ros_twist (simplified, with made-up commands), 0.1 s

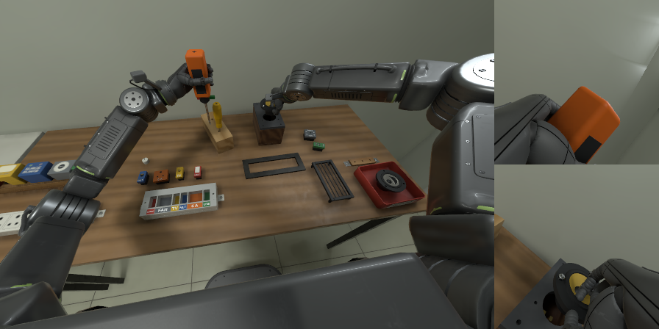R 638 -188 152, 14 5 -99, 99 1 14, 6, tips 16 26 91, 15 52 93, 6 37 53, -9 36 47, -18 35 43. L 595 14 318, -20 -98 6, -96 18 -21, 26, tips 20 -3 104, 17 -44 99, 4 -38 92, -9 -37 91, -24 -43 90. Base. Camera 129 -11 522, 59 -9 -80, -15 -99 0

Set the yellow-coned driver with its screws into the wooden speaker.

right_twist: {linear: {x: 0.000, y: -0.003, z: 0.000}, angular: {x: -0.01, y: 0.02, z: -0.05}}
right_gripper: {position: 0.000}
right_thumb: {thumb_x: 0.000, thumb_y: 0.000, thumb_z: 0.000}
right_index: {index_x: 0.000, index_y: 0.000, index_z: 0.000}
right_middle: {middle_x: 0.000, middle_y: 0.000, middle_z: 0.000}
right_ring: {ring_x: 0.000, ring_y: 0.000, ring_z: 0.000}
right_little: {little_x: 0.000, little_y: 0.000, little_z: 0.000}
left_twist: {linear: {x: 0.000, y: 0.000, z: 0.000}, angular: {x: 0.00, y: 0.00, z: 0.00}}
left_gripper: {position: 0.010}
left_thumb: {thumb_x: 0.000, thumb_y: 0.000, thumb_z: 0.000}
left_index: {index_x: 0.000, index_y: 0.000, index_z: 0.000}
left_middle: {middle_x: 0.000, middle_y: 0.000, middle_z: 0.000}
left_ring: {ring_x: 0.000, ring_y: 0.000, ring_z: 0.000}
left_little: {little_x: 0.000, little_y: 0.000, little_z: 0.000}
cmd_vel: {linear: {x: 0.000, y: 0.000}, angular: {z: 0.00}}
